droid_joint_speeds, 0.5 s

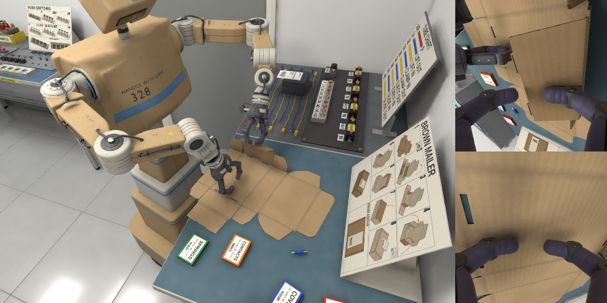R joints 80 14 -87 78 -64 -15 56, 484 -50 860, 25 32 -91, -8 95 30, 25, tips 0 -21 130, 0 21 130. L joints 90 32 -93 91 -47 7 56, 481 72 950, 19 -62 -76, 16 79 -60, 25, tips 0 20 129, 0 -21 130. Torso joints 494. Base. Camera 895 -563 1643, -47 55 -69, 81 59 -8

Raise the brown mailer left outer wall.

[0.00, 0.00, 0.00, 0.00, 0.00, 0.00, 0.00, 0.77, 0.000, 0.000, 0.000, 0.000, 0.000, 0.000, -0.01, -0.02, 0.00, -0.01, 0.00, -0.02, 0.01, 0.79, 0.000, 0.002, 0.002, 0.000, 0.000, 0.000, 0.000, 0.000, 0.000, 0.000]
